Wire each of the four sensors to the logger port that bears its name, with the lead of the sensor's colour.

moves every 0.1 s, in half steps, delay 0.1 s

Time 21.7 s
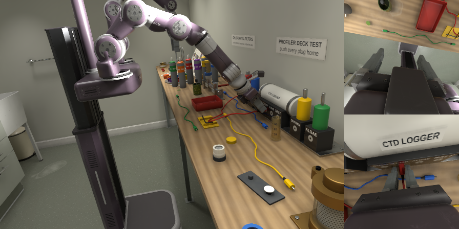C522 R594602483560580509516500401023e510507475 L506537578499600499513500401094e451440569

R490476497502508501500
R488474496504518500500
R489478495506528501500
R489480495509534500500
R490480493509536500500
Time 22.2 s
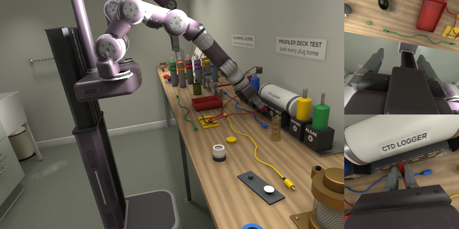C522 R591596482561579500493506400023e508501477 L506537578499600499513500401094e451440569

R491480491507536499500
R489482490507534499500
R488482488508534497500
R489484486508536497500
R490488484508536497500
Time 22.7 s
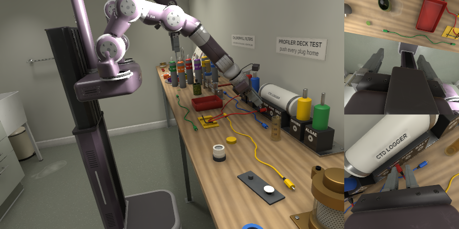C522 R589592479560579488464513408023e505498480 L506537578499600499513500401094e451440569

R492490480506536496500
R491494478506536496500
R492498476506536496500e494514504 Le503500499
R494502477505534494500e497518505
R494504477505534494500e500520504 Le503500499
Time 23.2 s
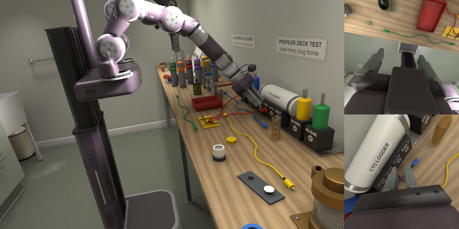C522 R587591473556578472434521428023e504499481 L506537578499600499513500401094e451440569

R495506478505536494500
R495508479505536494500
R495510479505534494500
R495508479504534493500
R494510481504536493500
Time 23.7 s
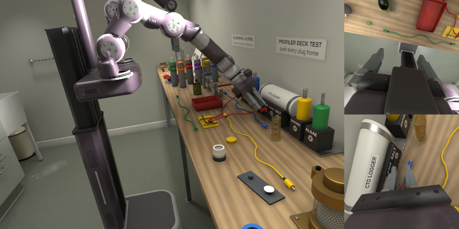C522 R587594468550577460417528451023e505505483 L506537578499600499513500401094e451440569

R495510484502536492500
R495512484502536492500
R494514486502534492500
R495514488502532492500
R494514490502528492500
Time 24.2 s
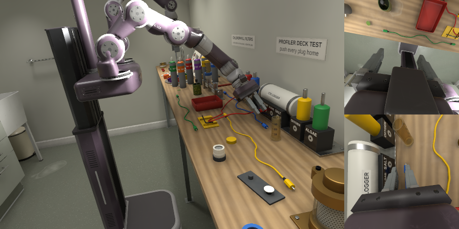C522 R586598464540574447408535481023e508513485 L506537578499600499513500401094e451440569

R495516493500518496500
R496516496499510497500
R496508498
R496502498500500500504
hold
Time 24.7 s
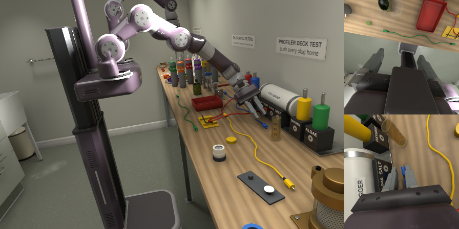C522 R585601463536574443408538490027e509517485 L506537578499600499513500401094e451440569

R498498499
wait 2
R502510501
R506522501500502500500
R509530500
R509530500501502498500
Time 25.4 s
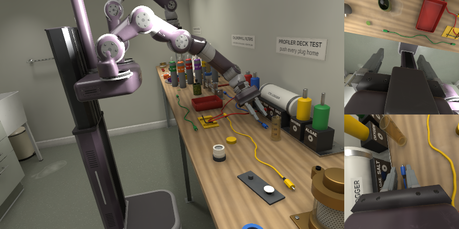C522 R586605463536574443408537491027e511522486 L506537578499600499513500401094e451440569

R507524499
R504514500500500500493
R498506499499494511500
R492502498497488519500
R487502498497486525500
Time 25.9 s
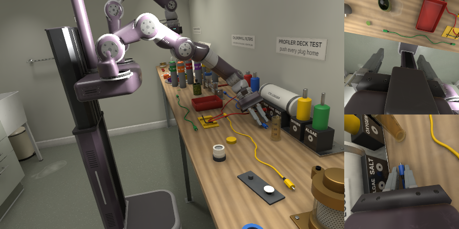C522 R588610463533575443406533488020e513526485 L506537578499600499513500401094e451440569

R486504497496486527500
R486506497495486524500
R486508497495486524500
R484510497494486526500
R488506496494488526500
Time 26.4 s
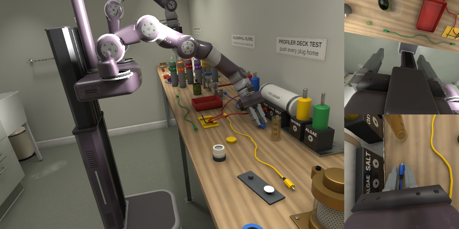C522 R585611463523579443404510475020e516526486 L506537578499600499513500401094e451440569

R490502497497492516500
hold
hold
hold
R500498500498500499481
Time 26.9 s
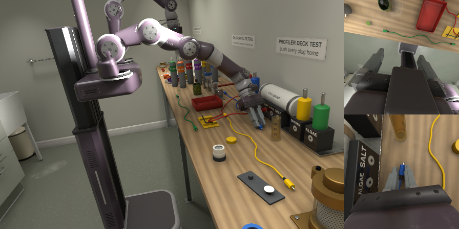C522 R584611462518580443405500470020e517526486 L506537578499600499513500401094e451440569

hold
R498498499500500500500
hold
R498490499
R498478499
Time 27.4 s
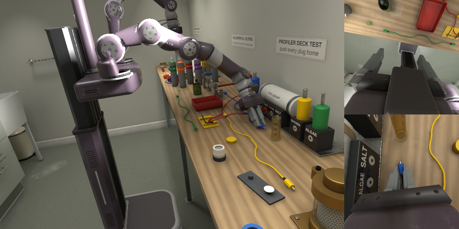C522 R584611462518580442405500470014e517526486 L506537578499600499513500401094e451440569

R498464499
R497454501
R496454500
R496466498
R498480499
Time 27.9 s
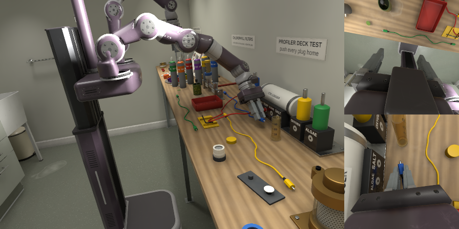C522 R584602462519580442405501470014e516517486 L506537578499600499513500401094e451440569

R498490499
hold
R498498499
hold
R495488497500498500500
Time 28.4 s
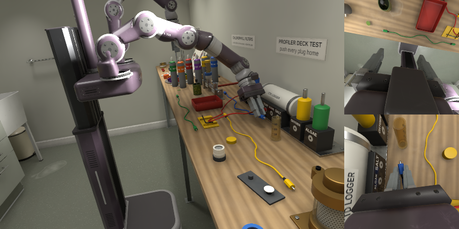C522 R584600462518580442405500470014e516516486 L506537578499600499513500401094e451440569

R489472490500494500500
R482448482500484500500
R470422474500474500500
R464406469500466500500
R460400467499464502500
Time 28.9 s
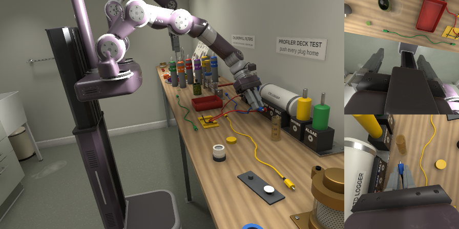C522 R578582456532579448414501449014e508495481 L506537578499600499513500401094e451440569

R461402465501464503500
R463404462501462503500
R463410453499462502500
R463414444500464500500
R466426434500464500500
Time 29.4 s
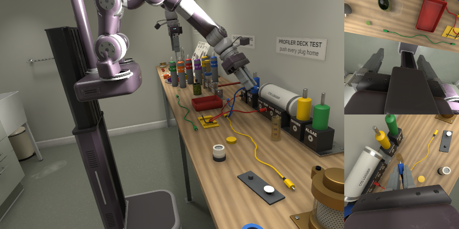C522 R568558444548579462436501423014e490470471 L506537578499600499513499401094e451440569

R467438421499462502500
R473458415499464502500
R482482420500470500500
R489500423500472500500
R503530444498470499500
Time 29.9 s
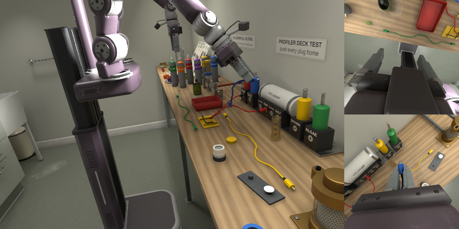C522 R563553423556580478463500407014e486457456 L506537578499600499513499401094e451440569

R519562469498466499500
R532574507499462497500
R539576544501462498500
R542572568501462498500
R542570578499462497500
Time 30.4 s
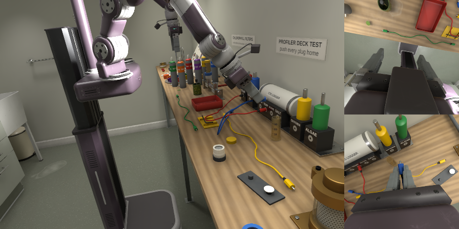C522 R572572428560580496493500400014e498471448 L506537577499600500513500401094e451440569

R542570578499468497500
R540570578500476500500
R541570576500486500500
R542568574
R537562570
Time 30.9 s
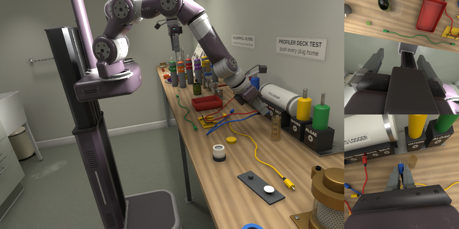C522 R583592448560580507512500401014e509490454 L506537577499600500513500401094e451440569

R533554561499500497500
R524540545
R514522529
R507508517
hold
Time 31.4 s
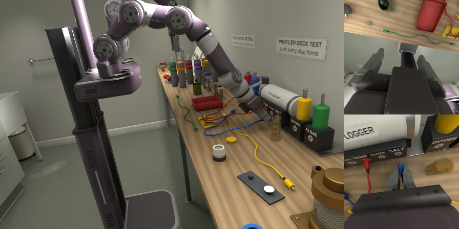C522 R589602458560579507512500401014e512501461 L506537578499600500513500401094e451440569

hold
hold
hold
R503498504500500504500
R507498504500500509500
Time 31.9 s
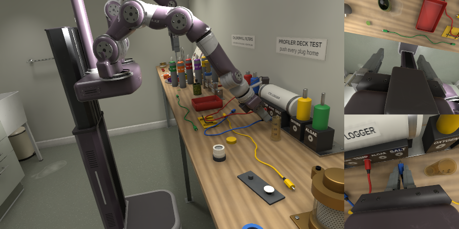C522 R590602459559581507512500401014e513501461 L506537578499600500513500401094e451440569

R510496503499500511500
R507496504497500510500
R507496504
R508496502499502502500
R511498501
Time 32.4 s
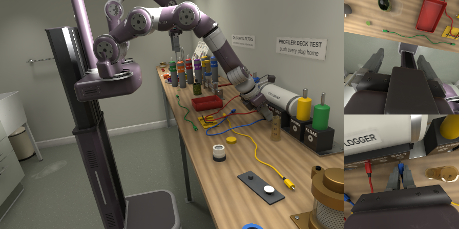C522 R593602459554584506512500401014e519498461 L506537578499600500513500401094e451440569

R511498501500500500500
R513498502
R514498503
R516498503
R521498503
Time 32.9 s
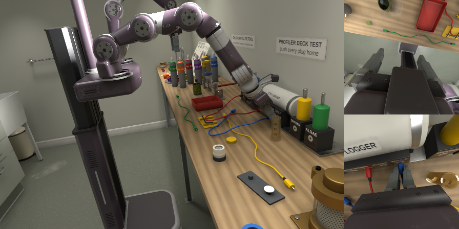C522 R595602459553585506512500401014e521499462 L505537578499600500513500401094e451440569

R524498505
R529498505
R525498503
R521496503
R514496503
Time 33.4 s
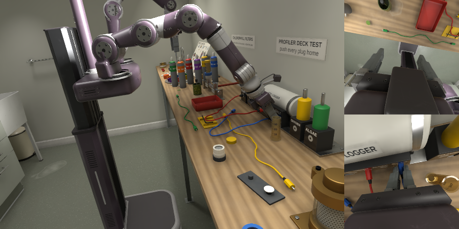C522 R596602459552585506512500401014e522501462 L505537577499600500513500401094e451440569

R508496502
R501496503
R496496500
R495496502
R493496501
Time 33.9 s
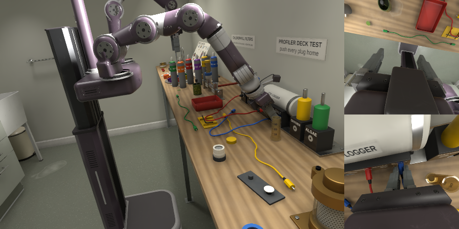C522 R596602459554584506512500401014e522500462 L506537578499600500513500401094e451440569

hold
hold
R495496502500500500510
R495496502500500500508
R497496501
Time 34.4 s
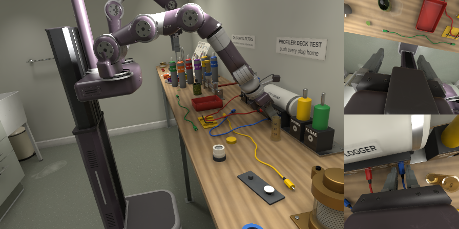C522 R596602459554584506512500401022e521499462 L506537578499600500513500401094e451440569

R497496501
R493484501
R485468504500498500500
R471454517501488498500
R459450538501478498500
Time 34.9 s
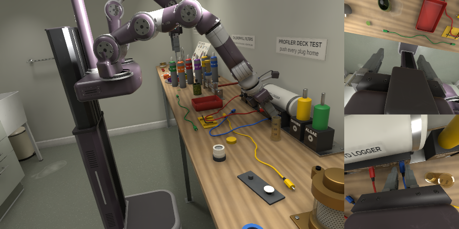C522 R593596461554584508515500401022e519493462 L506537578499600500513500401094e451440569

R457460557501472498500
R457478570502468496500
R460492576502466496500
R464498578502464496500
R464504578503464499500
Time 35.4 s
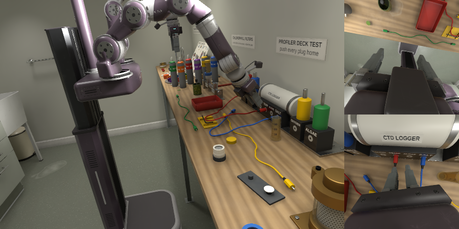C522 R583591480551582526546499411022e515486467 L506537578499600500513500401094e451440569

R464508578503464499500
R463512580504466497500
R464512578504466497500
R465514576504466497500
R466520574504466497500
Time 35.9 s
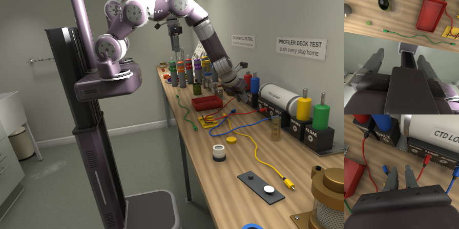C522 R575594499543581541569500427022e514488474 L506537578499600500513500401094e451440569

R467526566503470499500
R473530554503476499500
R481528535503486499500
R489522517
R495512506
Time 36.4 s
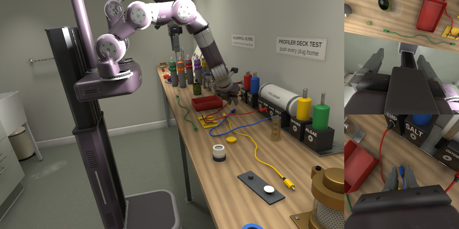C522 R569602512536580549581500441022e516494480 L506537578499600499513500401094e451440569

R496502500500500500514
R498498499
hold
hold
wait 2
R499510502496498503500
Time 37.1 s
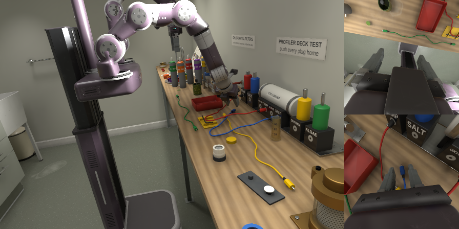C522 R569602512536580549581500441036e516495480 L506537578499600499513500401094e451440569

R498524504490496506500
R498534504490496506500
R499536502493498505500
R497528501
R498516499
